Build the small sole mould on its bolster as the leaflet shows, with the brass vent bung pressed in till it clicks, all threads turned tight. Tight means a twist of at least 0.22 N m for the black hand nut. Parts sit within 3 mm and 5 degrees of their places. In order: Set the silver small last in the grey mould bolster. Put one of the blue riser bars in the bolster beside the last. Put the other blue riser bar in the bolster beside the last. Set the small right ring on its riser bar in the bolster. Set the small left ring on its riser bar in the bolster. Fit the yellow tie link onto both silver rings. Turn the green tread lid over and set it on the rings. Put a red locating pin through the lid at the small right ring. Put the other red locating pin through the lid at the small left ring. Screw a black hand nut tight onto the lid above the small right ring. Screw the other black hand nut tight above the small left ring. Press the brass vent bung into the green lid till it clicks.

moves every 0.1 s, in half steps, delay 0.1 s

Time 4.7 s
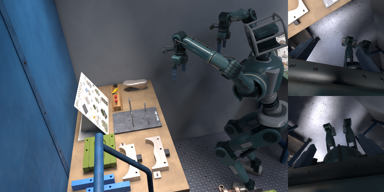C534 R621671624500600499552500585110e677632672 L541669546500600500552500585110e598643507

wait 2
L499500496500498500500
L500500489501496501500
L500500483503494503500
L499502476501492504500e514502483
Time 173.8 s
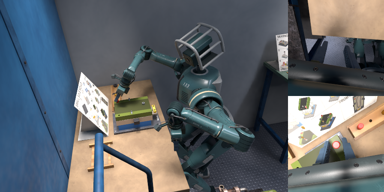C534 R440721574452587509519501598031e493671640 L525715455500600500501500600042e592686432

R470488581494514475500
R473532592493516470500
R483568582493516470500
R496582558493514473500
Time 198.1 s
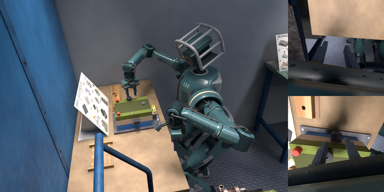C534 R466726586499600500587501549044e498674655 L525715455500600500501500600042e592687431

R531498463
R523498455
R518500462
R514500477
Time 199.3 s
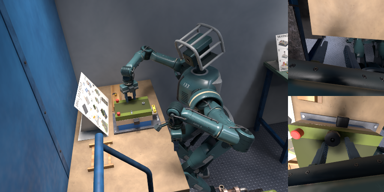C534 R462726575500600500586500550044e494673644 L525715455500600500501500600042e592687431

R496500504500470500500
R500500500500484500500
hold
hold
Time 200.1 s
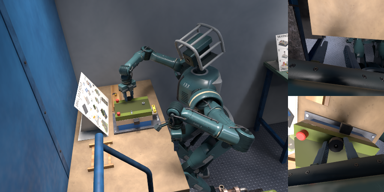C534 R461726576500600500577500564039e494674645 L525715455500600500501500600042e592687431

R500500500500500500495
hold
R500500500500500500495
hold
R500500500500524500500
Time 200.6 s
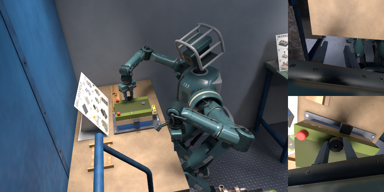C534 R461726576500600500577500564035e494674645 L525715455500600500501500600042e592687431

R500500500500566500500
R500500500499596501500
R500500500499606501500e507478499
R500500500499608501500
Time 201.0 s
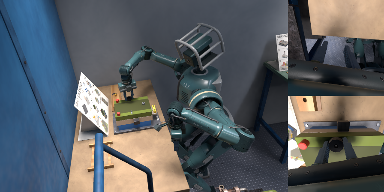C534 R461726576500600500596500527035e494673645 L525715455500600500501500600042e592687431

R500500500500608500500
R500500500500608500500
R500500500500608500500
R500500500500608500500e508476494
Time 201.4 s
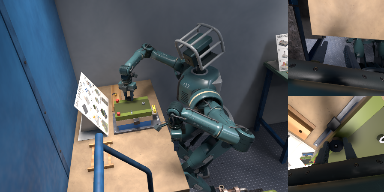C534 R462726576500600500586500449035e495669644 L525715455500600500501500600042e592686431

R500500500500608500500
R500500500500608500500
R500500500500608500500
R500500500500608500500
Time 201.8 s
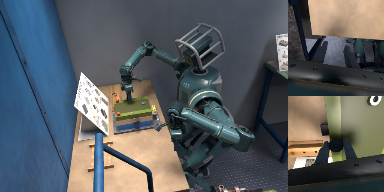C534 R462726576500600500523500403035e497665643 L525715455500600500501500600042e592686431

R499498501500608500500
R499498501499608501500e513472490
R499498501499608501500
R499498501500584500500
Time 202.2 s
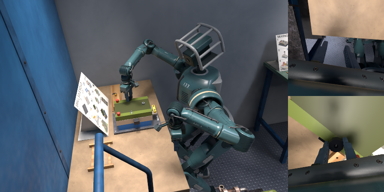C534 R462726576500600500445500416035e499660641 L525715455500600500500500600042e592686431

R500498500500544500500
hold
hold
hold
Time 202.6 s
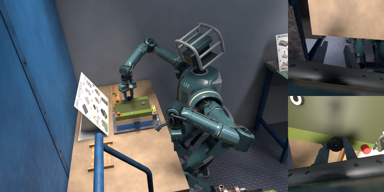C534 R461726576500600500418500443035e500658640 L525715455500600500500500600042e592686431

hold
hold
R501498499
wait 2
R501498499500526500500
R501498499500546500500
R500498500500536500500
R500498503
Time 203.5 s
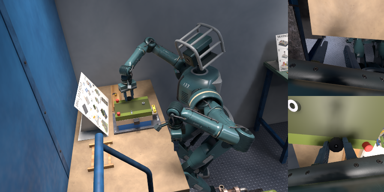C534 R462726576500600500410500457035e500657639 L525715455500600500500500600042e592686431

R501498501
hold
R501498501500502500510
R501498501500502500509
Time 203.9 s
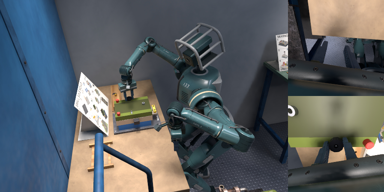C534 R462726576500600500407500462035e501656639 L525715455500600500501500600042e592686431

hold
hold
R500498500
R500482500
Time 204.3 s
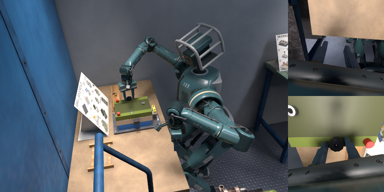C534 R462726576500600500407500463044e501656639 L525715455500600500501500600042e592686431

R497466503
R487454521
R473452544500498500503
R456470572500496500500
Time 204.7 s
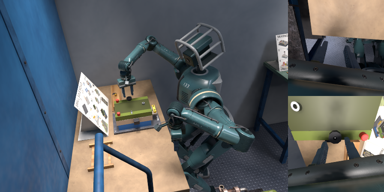C534 R460718579500600500407500463044e502654640 L525715455500600500501500600042e592686431

R442494595500494500500
R436514606500494500500
R438526605501496499500
R440536602503496500500e497530531
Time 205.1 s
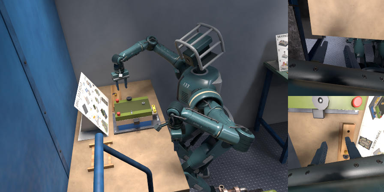C534 R447718600500600500409500459047e503658650 L525715455500600500501500600042e592686432

R443546599501496501503e496532527
R445554595500496500500e490540521
R446562593500496500500e489544517
R452568585501496501500
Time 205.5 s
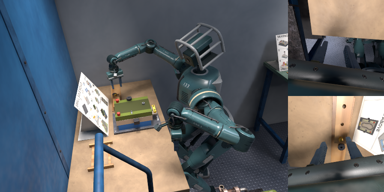C534 R435728621500600500410500456050e502666655 L525715455500600500501500600042e592686431

R459570575501496501500
R466566559
R473556544e487546504
R484530524e493532504
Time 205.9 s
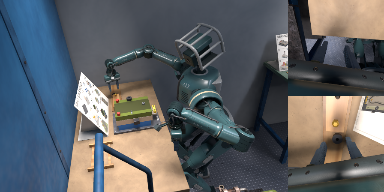C534 R427743636500600501411500454050e499676657 L525715455500600500500500600042e592687431

R496510507
hold
hold
R500518500500492500497
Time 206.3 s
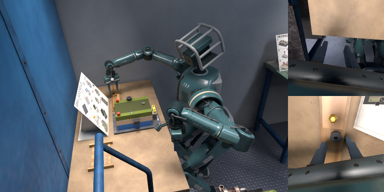C534 R426745638500600501411500454050e498680658 L525715455500600500500500600042e592687431

R501536499500484500500
R501544499499488499500
R499540499
R499532499500498500500
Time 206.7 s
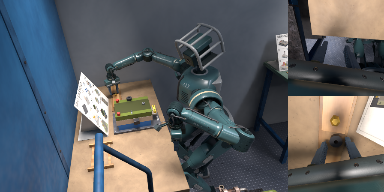C534 R426753638500600500415500448047e497683658 L525715455500600500501500600042e592687431

R500522500
hold
R500502500
R500500500500500500460
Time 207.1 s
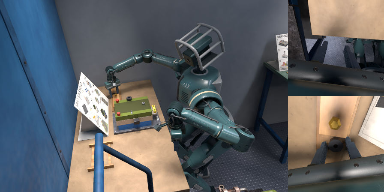C534 R426757638500600500415500447047e497686658 L525715455500600500501500600042e592687431

R500500500500500500460
R500500500500500500460
R500500500500500500464
hold
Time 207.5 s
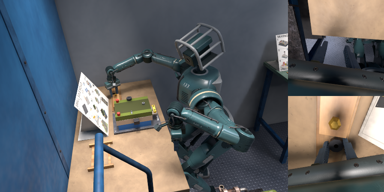C534 R426757638500600500415500447034e497686658 L525715455500600500501500600042e592687431

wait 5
R500502500
hold
hold
R500486500
R500466500
R503442497499496501500
R509430489500490500500
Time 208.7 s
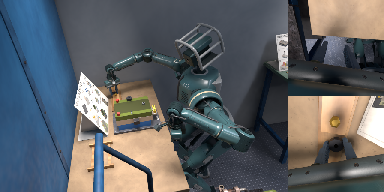C534 R426752638500600500416500446034e497684658 L525715455500600500500500600042e592687431

R521426470500468500500
R535430448500444500500
R544434436500434500500
R544436434500432500500
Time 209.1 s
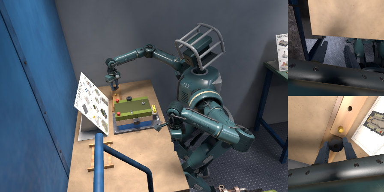C534 R431736630500600500435500424034e500677660 L525715455500600500500500600042e592687431

R541440431500432500500e508464492
R540446429499432499500
R540450427500432497500
R538452425500432500500
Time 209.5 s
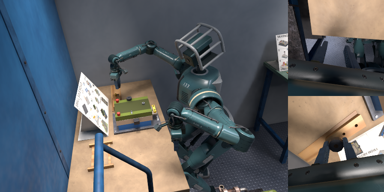C534 R440724615500600500481500402034e502670659 L525715455500600500501500600042e592686431

R534456424500432500500
R533460422500432500500
R531466424500432500500
R530468425500432500500
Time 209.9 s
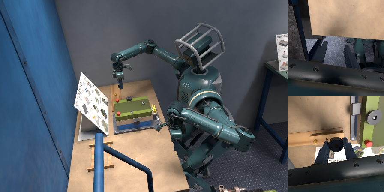C534 R448714598500600500532500405034e501666653 L525715455500600500501500600042e592686431

R530472425499432499500
R527476425499432499500e489486455
R526482426500432500500
R523484426500432500500
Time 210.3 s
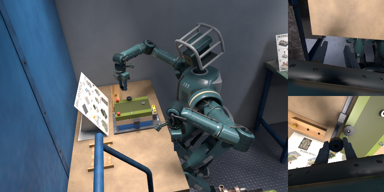C534 R454709581500600500575500434034e498663644 L525715455500600500501500600042e592686431

R520490429500432500500
R520494432500434500500
R520498435500432500500
R517500438500432500500
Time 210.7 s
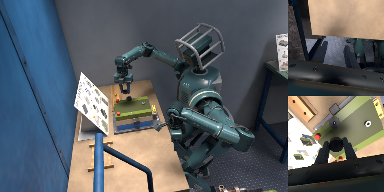C534 R459707566500600500598500479034e495663633 L525715455500600500501500600042e592686432

R516504439500432500500
R516508442499432499500
R516512448499432499500
R514516455500432500500e497508466
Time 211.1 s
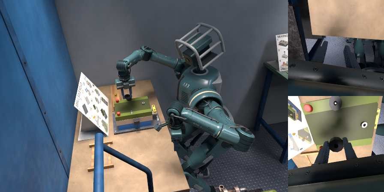C534 R462708553500600500595500530034e493665622 L525715455500600500501500600042e592686432

R516520459499432501500
R514524463499432501500
R514528469500432500500
R513532473500434500500
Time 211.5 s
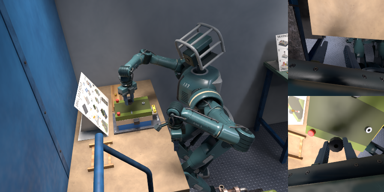C534 R466713544500600500568500573034e492668615 L525715455500600500501500600042e592686432

R510534482500448500500
R507534487500466500500
R503522494500482500500
R501508499
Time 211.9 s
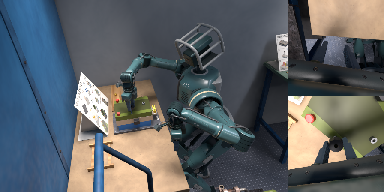C534 R468720541500600500540500592034e490672612 L525715455500600500501500600042e592686432

hold
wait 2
R497502500
R494506497
R494510497
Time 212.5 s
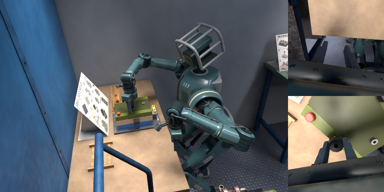C534 R468720541500600500539500592034e490673612 L525715455500600500501500600042e592686432

R499510499
R500510500
R500510500
R500510500
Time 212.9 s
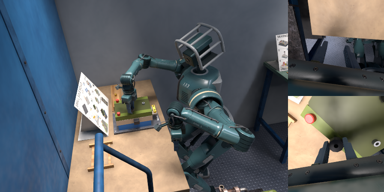C534 R467723540500600500539500592034e490674612 L525715455500600500501500600042e592686432

R500510500
R500510500
R500508500
R500500500
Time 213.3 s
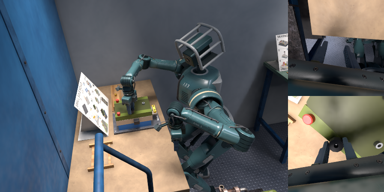C534 R467725540500600500539500592034e489675612 L525715455500600500501500600042e592686432

hold
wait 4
R499500499500520500500
R500500500500544500500
R500502500500574500500
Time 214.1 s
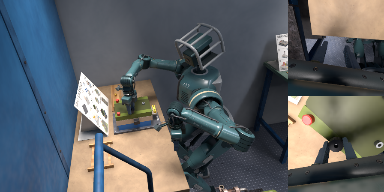C534 R467725540500600500544500590034e489675612 L525715455500600500501500600042e592686432

R500502500500602500500
R500502500499614501500
R500502500499614501500
R500502500500608500500
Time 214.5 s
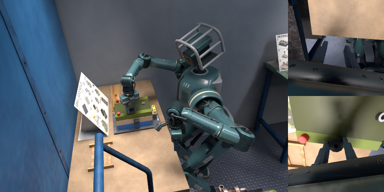C534 R467725540500600500591500542034e490673612 L525715455500600500501500600042e592686432

R500502500500596500510e507480496
R500502500501558501500
R500500500501520501500
hold
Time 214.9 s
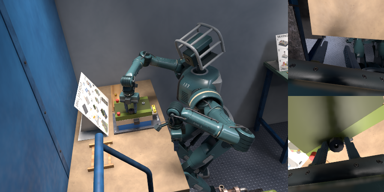C534 R467725540500600501597500476044e491670612 L525715455500600500501500600042e592686432

hold
R500504497
R500510497
hold
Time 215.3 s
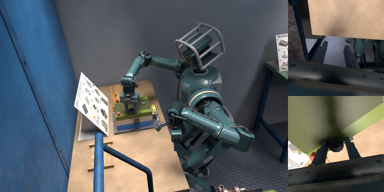C534 R467726540499600501597501476044e491670612 L525715455500600500501500600042e592686432

hold
R500500500
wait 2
R506500500
R511500500
R514500514
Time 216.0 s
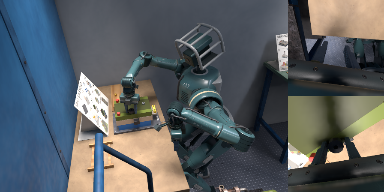C534 R468726540499600501597501477044e491670612 L525715455500600500501500600042e592686432

R517500528
R528500528
R538500516
R544498499
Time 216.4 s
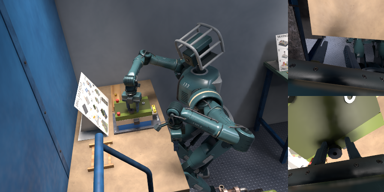C534 R471727545499600501597501476045e491669617 L525715455500600500501500600042e592686432

R542498483499500499500
R530500470
R517500460
R500500455
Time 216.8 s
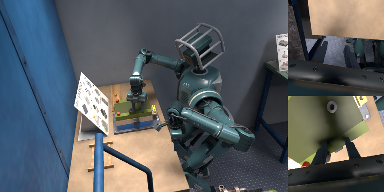C534 R479727542500600501597500475044e492668615 L525715455500600500501500600042e592686432

R487500456
R480498463
R472498469
R459498484
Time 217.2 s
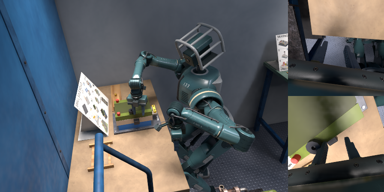C534 R479727534500600501597500476044e492669608 L525715455500600500500500600042e592686431

R456498501
R460498517
R466498528
R480500542
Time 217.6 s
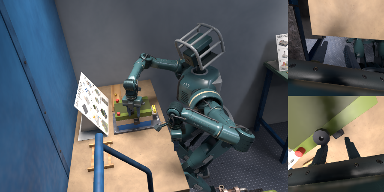C534 R471726532500600499597500477044e492671605 L525715455500600500500500600042e592686431

R499500549
R513498544
R518498538
R527500530
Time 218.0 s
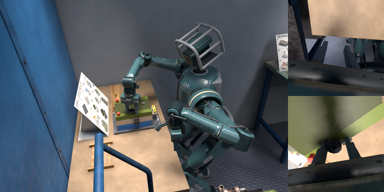C534 R469726542499600500597501476045e491670616 L525715455500600500501500600042e592686432

R540500517
R544500499
R541498484
R528500472
